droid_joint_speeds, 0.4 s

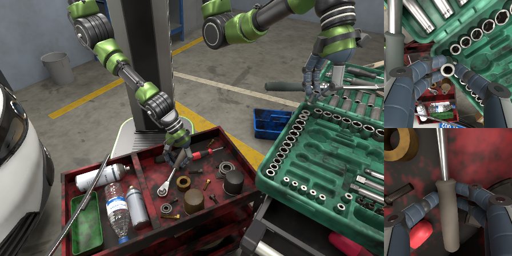R joints -50 17 48 12 -24 148, 427 167 541, 16 -6 -98, -36 -93 0, 19, tips 0 -19 145, 12 17 146, -12 17 146. L joints 38 21 107 17 -89 158, 519 525 907, 1 2 -100, 98 19 2, 9, tips 0 16 145, 12 -11 146, -12 -11 146. Torso joints 547. Camera 990 221 1205, -75 0 -66, 1 100 -1

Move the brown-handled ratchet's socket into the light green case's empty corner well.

[0.00, 0.00, -0.01, 0.00, 0.00, 0.00, 0.97, 0.000, 0.000, 0.000, 0.000, 0.000, 0.000, 0.000, 0.000, 0.000, 0.06, -0.10, -0.02, 0.12, 0.18, -0.04, 1.00, 0.000, 0.000, 0.000, 0.000, 0.000, 0.000, 0.000, 0.000, 0.000, 0.000]
